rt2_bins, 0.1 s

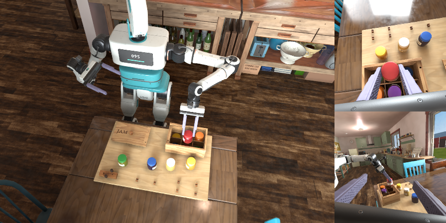R 337 -89 376, 31 95 -7, 92 -31 -25, 128. L 455 366 181, 50 0 -87, 1 -100 0, 47. Base. Camera 1217 353 1325, -61 -9 -79, -17 98 2

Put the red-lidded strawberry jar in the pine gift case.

0 128 128 128 128 128 128 0 127 128 120 128 128 128 181 128 128 128
